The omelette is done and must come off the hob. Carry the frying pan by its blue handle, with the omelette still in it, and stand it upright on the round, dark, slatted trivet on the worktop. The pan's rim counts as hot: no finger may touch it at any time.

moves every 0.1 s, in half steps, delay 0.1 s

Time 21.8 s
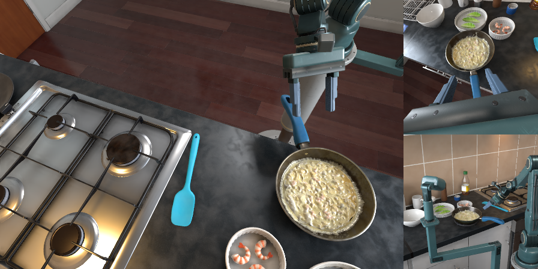C560 R556612327510573432401500485065

done
